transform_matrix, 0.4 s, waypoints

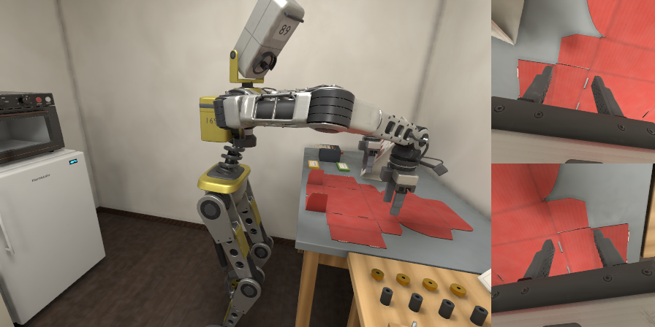R 535 -168 86, -1 7 -100, 1 -100 -7, 60. L 530 162 86, 0 -7 -100, 2 -100 7, 60. Base. Camera 279 -882 418, -25 91 -32, 96 27 2
right matrix: 1.000 0.014 -0.006 0.535 0.015 -0.997 0.072 -0.168 -0.005 -0.072 -0.997 0.086; gripper: 0.060
left matrix: 1.000 0.015 -0.005 0.530 0.015 -0.997 -0.074 0.162 -0.006 0.074 -0.997 0.086; gripper: 0.060
base: 0.000 0.000 0.000

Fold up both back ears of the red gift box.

right matrix: 1.000 0.014 0.002 0.546 0.014 -0.998 0.061 -0.171 0.003 -0.061 -0.998 0.084
left matrix: 1.000 0.015 0.003 0.540 0.015 -0.998 -0.066 0.164 0.002 0.066 -0.998 0.084
